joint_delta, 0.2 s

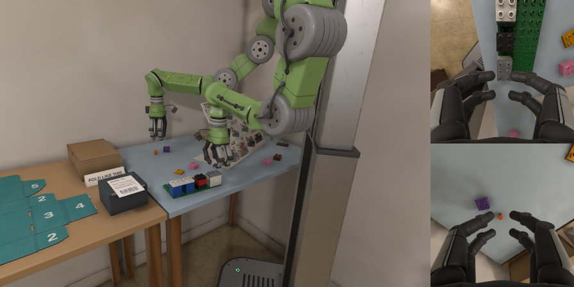R joints 1 16 19 59 141 116 43, 558 -203 99, -1 0 -100, -13 99 0, 25, tips 18 -21 147, 18 21 147, -18 20 147, -18 -20 146. L joints -49 -35 35 95 140 118 -38, 243 12 82, -1 1 -100, 68 -73 -1, 22, tips 19 19 130, 18 -19 130, -18 -18 130, -18 18 130. Torso joints 839. Base. Camera 93 844 467, 18 -93 -34, -98 -20 3

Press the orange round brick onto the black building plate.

R503584429422549402593501t500500500i500500500m500500500r500500500 L491497500504499503508501t500501500i500500500m500500500r500501500 B500500500
